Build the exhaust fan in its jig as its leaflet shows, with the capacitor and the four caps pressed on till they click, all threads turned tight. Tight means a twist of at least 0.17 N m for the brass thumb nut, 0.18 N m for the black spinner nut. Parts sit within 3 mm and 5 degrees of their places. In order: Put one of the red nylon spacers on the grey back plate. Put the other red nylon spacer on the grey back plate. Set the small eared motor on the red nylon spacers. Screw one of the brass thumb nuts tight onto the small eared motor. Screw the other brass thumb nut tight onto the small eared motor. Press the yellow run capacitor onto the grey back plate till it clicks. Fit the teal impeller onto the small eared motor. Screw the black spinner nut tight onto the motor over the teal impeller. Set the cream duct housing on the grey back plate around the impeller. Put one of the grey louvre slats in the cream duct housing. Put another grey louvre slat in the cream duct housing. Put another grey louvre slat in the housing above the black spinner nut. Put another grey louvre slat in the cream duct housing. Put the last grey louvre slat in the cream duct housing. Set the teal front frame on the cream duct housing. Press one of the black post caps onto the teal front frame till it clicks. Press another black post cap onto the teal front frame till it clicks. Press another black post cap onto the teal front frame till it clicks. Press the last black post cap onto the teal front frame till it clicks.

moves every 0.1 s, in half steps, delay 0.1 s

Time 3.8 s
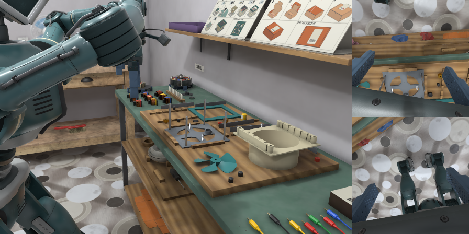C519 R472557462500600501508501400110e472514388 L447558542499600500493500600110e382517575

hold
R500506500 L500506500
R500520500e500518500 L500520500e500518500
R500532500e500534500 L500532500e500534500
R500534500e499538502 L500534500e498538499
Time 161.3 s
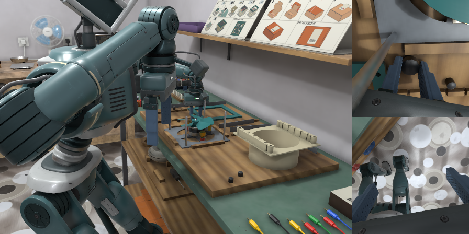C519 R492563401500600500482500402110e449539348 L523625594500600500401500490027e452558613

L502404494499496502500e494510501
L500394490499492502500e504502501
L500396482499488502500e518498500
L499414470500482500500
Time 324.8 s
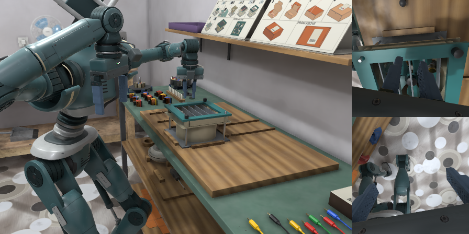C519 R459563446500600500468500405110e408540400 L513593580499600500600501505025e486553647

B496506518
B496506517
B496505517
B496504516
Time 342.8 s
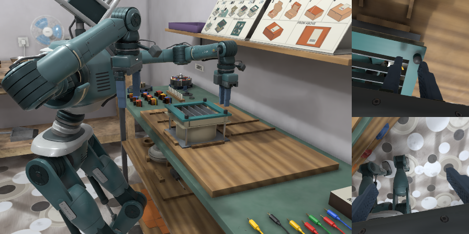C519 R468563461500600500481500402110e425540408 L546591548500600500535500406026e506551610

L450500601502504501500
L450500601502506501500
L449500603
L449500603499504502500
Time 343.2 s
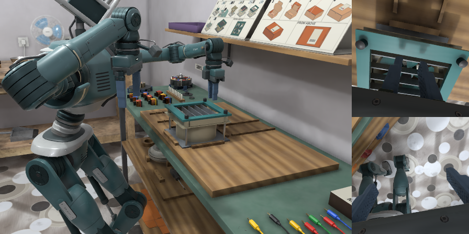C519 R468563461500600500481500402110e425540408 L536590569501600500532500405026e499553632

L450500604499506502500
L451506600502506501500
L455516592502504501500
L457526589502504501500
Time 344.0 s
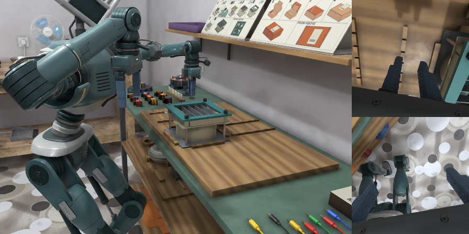C519 R468563461500600500481500402110e425540408 L516598609501600500526499403026e466555664

L454544597502504501500
L452544595500506500500
L451544597
L455542592503504500500e414484509
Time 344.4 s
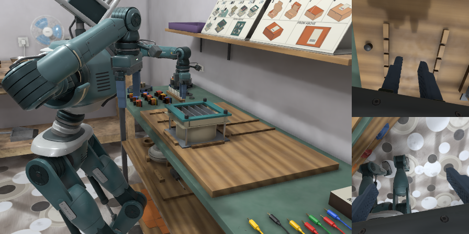C519 R468563461500600500481500402110e425540408 L507607629500600499523499403026e444553672

L458540585503504500500e427492504
L467534568
L477528546500502500500
L488520524
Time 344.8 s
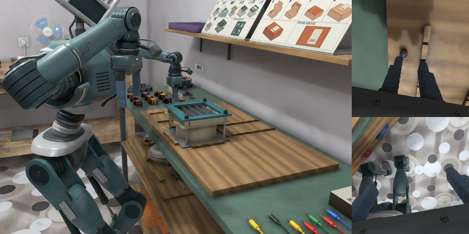C519 R468563461500600500481500402110e425540408 L498616647501600500521500402026e428550673

L497510510
hold
hold
hold
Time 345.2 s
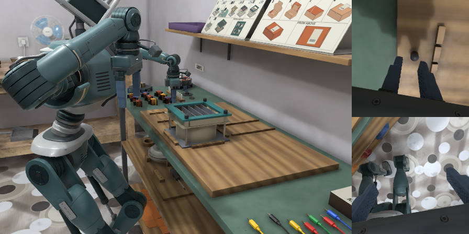C519 R468563461500600500481500402110e425540408 L497619650501600500520500402026e426550673

hold
L502512494500500500503
L503526490
L503536490499502502500
L502536494
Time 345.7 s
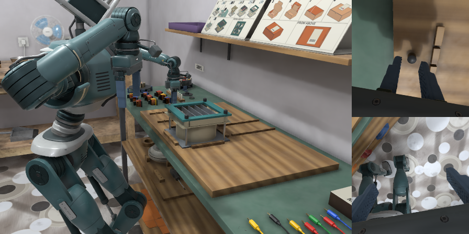C519 R468563461500600500481500402110e425540408 L497622648500600500520500402029e427550673

L500528497
L498520499
hold
L500504500
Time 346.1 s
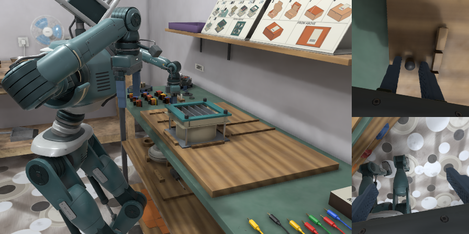C519 R468563461500600500481500402110e425540408 L497628648500600499519499402029e430550673

hold
hold
L500500500500500500471
hold
hold
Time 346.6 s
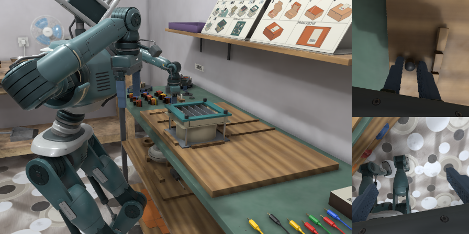C519 R468563461500600500481500402110e425540408 L497628648500600499519499402018e430550673

hold
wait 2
L500490500
L500474497
L500464484500504500500
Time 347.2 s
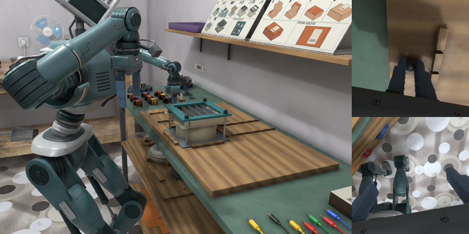C519 R468563461500600500481500402110e425540408 L497627648500600499519499402015e430550673

L500464466500510500500
L500464443500518500500
L499460419500526500500
L497458404500530500500
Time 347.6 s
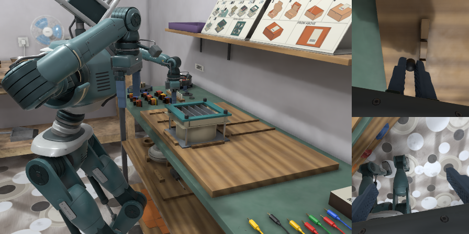C519 R468563461500600500481500402110e425540408 L497620641500600499512499401015e430550673

L496458398499532502500
L497458397499534502500
L497456397499534502500
L497456397500532500500
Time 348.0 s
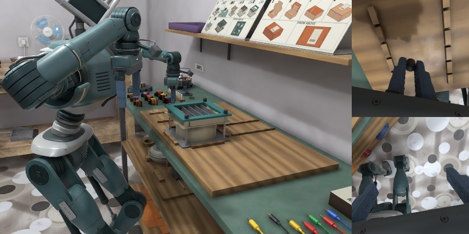C519 R468563461500600500481500402110e425540408 L496610621500600500489500401015e441552672

L496458398500532500500
Re502500501 L495458397499532502500e603506460
L495456397497532500500
L496456398497532500500
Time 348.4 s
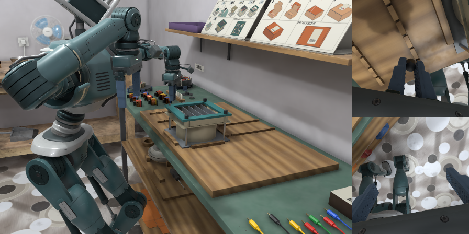C519 R468563461500600500481500402110e425540408 L495601600500600500465500406015e462555666

L495458400499532502500
L496462408500528500500
L496470424500524500500
L498482443500518500500e548488451
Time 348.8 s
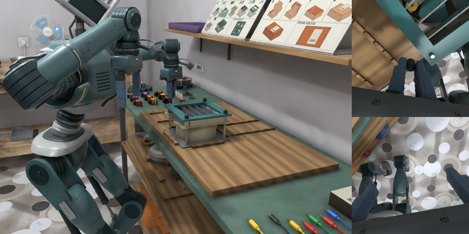C519 R468563461500600500481500402110e425540408 L494592579500600501445500417015e484554652

L498498465499512502500e527492468
L500506482498506499500
L501504493498502499500
hold
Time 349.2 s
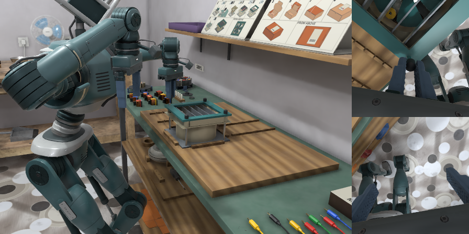C519 R468563461500600500481500402110e425540408 L494591571500600501437500422015e491552644

L500500500
hold
L499504502
L497508503
L498510506
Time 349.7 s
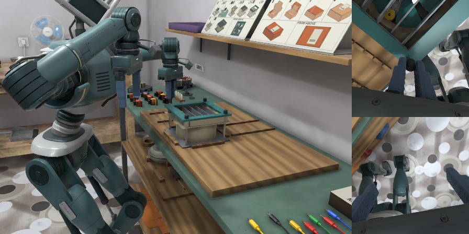C519 R468563461500600500481500402110e425540408 L494591571500600500437500422015e491552644

L496510507
L496512507
L498512506
L499510504
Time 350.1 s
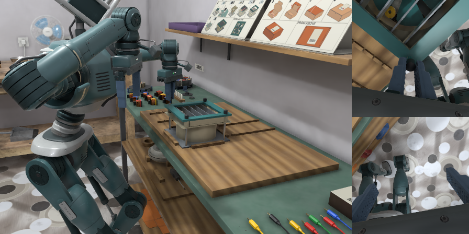C519 R468563461500600500481500402110e425540408 L493593572500600500437500422015e489553645

L499508502
hold
L500502500
hold
